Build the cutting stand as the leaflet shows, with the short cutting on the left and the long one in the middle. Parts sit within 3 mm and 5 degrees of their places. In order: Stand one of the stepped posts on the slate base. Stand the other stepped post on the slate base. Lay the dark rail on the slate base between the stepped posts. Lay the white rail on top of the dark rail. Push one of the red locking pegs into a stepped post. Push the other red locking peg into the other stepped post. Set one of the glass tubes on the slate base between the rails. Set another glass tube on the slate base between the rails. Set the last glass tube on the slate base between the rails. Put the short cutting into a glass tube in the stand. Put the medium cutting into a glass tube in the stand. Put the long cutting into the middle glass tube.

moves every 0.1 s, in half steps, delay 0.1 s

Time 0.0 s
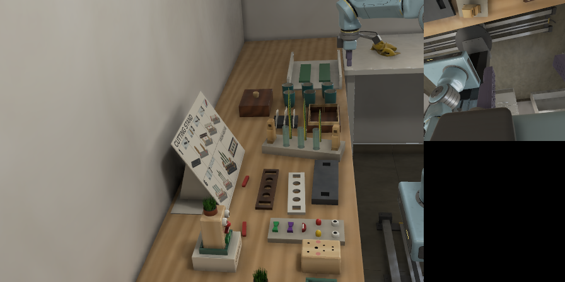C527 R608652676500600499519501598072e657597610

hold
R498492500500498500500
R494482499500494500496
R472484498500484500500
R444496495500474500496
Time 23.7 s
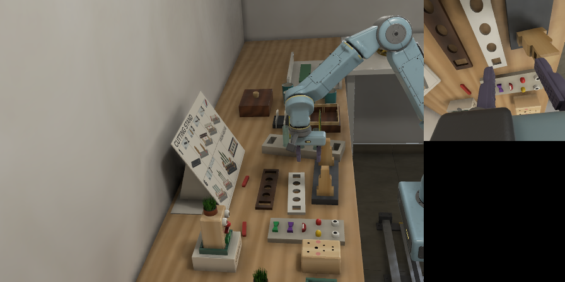C527 R547702600501600500598499478052e614609609

R410548543500500500505
R415552541500500500500
R419556540502500500505
R430564534
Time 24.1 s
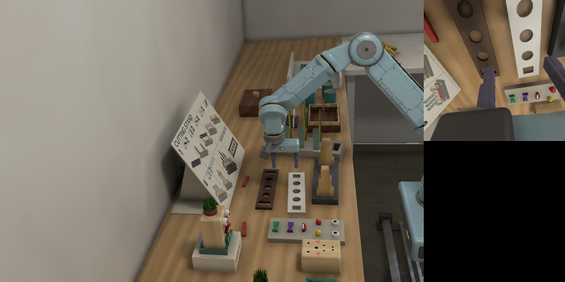C527 R528712609501600500598499478063e597623616

R443568528
R467556517
R487538506500498502500
R498518502
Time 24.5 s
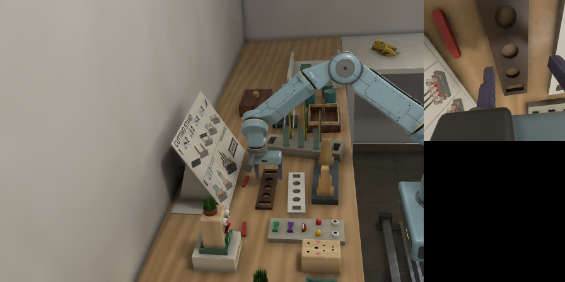C527 R518725614501600501598499479066e588633618

R500506500500500500503
R500500500500500500503
hold
hold
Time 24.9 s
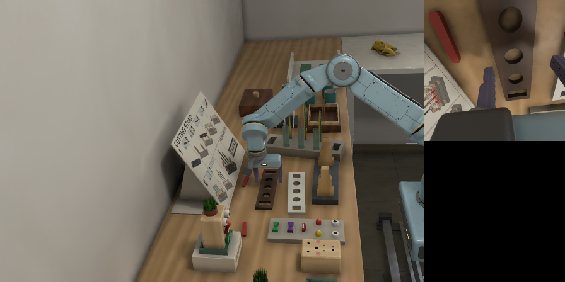C527 R518727615501600501598499479069e588634618

hold
R498508498
R498518498e495512507
R498528500
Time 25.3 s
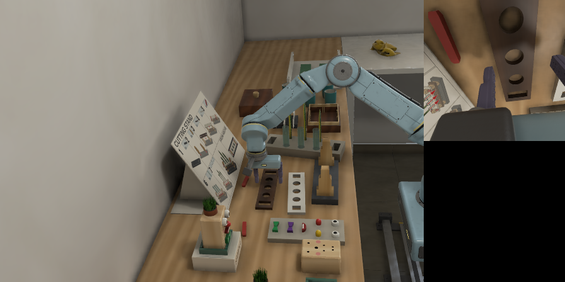C527 R518728614501600501598499479069e588635619

R500534500
R502528498
R502518498
hold
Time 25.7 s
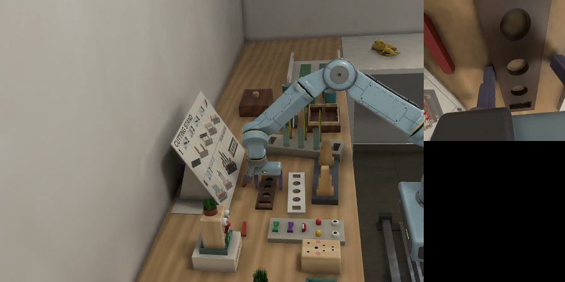C527 R518734614501600501598499479069e586638619

hold
R502500500500500500480
hold
hold
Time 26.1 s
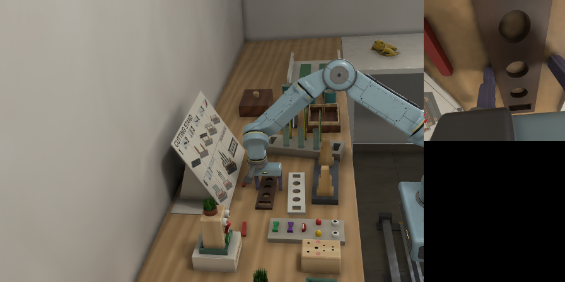C527 R518734614501600501598499479056e586638619

hold
hold
hold
R500500500500500500490
hold
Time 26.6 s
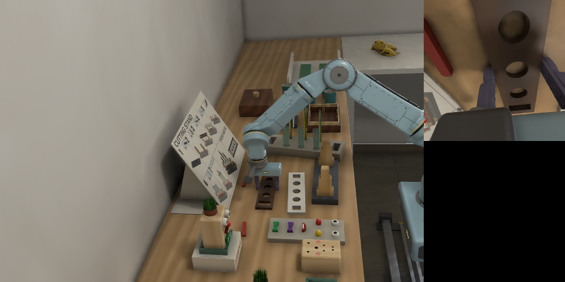C527 R518734614501600501598499479055e586638619

hold
hold
hold
R500486500
R500468500
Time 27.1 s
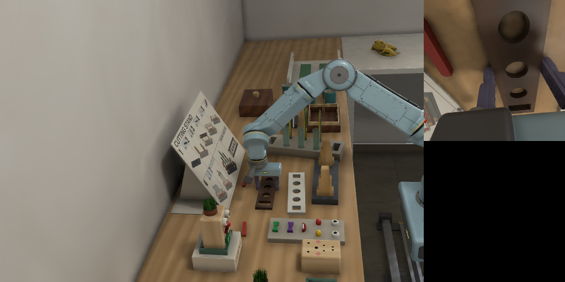C527 R518734614501600501598499479055e586637619

R508442499
R520422499
R540414500e553440498
R557416501
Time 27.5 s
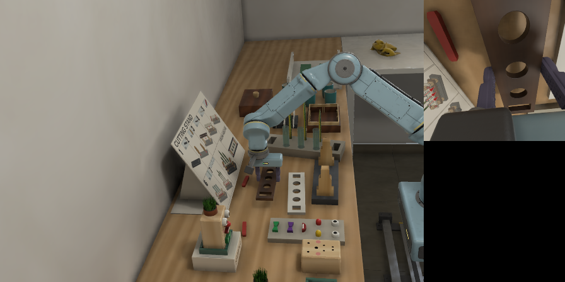C527 R521720614501600501598500479055e594627618

R573428501
R583438499
R593450502500502500500
R597458503
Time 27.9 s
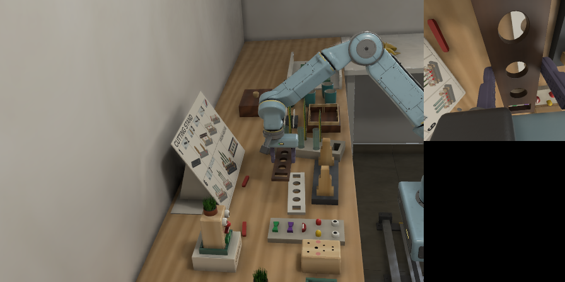C527 R538705614500600501598500479055e611612615

R599466501e586448481
R597472499e582456478
R593484500
R579496500
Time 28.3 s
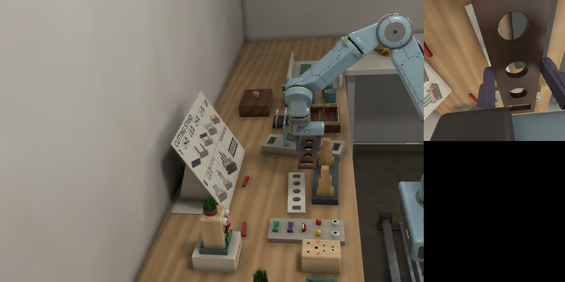C527 R559698615500600501598500478055e629602609

R548510501498502498500
R522518501
R506514501
hold
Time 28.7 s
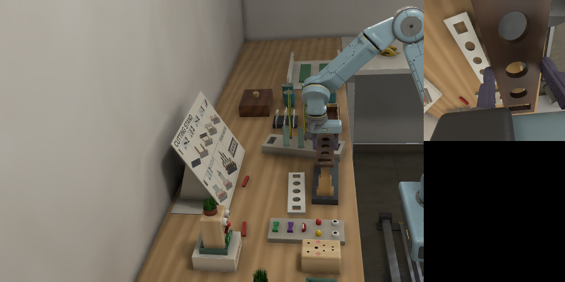C527 R568701615501600500597499477055e633600608

R500500500
hold
hold
hold
R498506502
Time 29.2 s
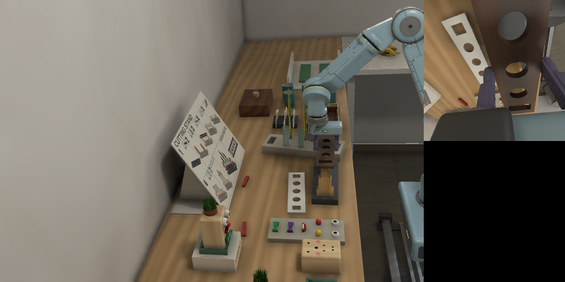C527 R568701615501600500597499477055e633600608

R498512502502498500500
R498518502
R500522500
R500532500
